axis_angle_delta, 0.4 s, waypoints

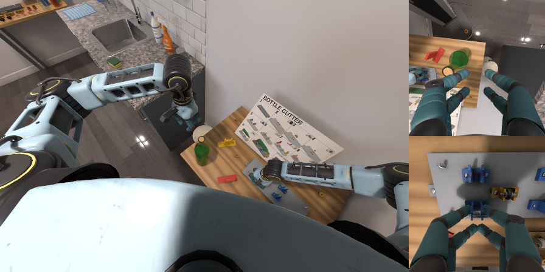R 291 -235 44, 0 -1 -100, -59 -81 1, 14, tips 19 -15 131, 19 16 131, -19 8 128, -19 -6 128. L 377 138 354, 1 0 -100, 51 86 1, 26, tips 18 21 131, 19 -21 131, -19 -21 131, -19 20 131. Base. Camera 115 13 804, 44 10 -90, 22 -98 0

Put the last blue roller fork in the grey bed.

right position: 0.0 0.0 0.1; rotation: 0.63 -0.49 -0.60 0.9; gripper: 1.7; thumb: 0.0 -0.2 0.0; index: 0.0 0.2 0.0; middle: 0.0 0.3 0.0; ring: 0.0 -0.3 0.0
left position: 0.1 0.1 -0.1; rotation: -0.60 -0.77 0.19 0.5; thumb: 0.0 0.0 0.0; index: 0.0 0.0 0.0; middle: 0.0 -0.1 0.0; ring: 0.0 0.0 0.0
base: 0.0 0.0 0.0
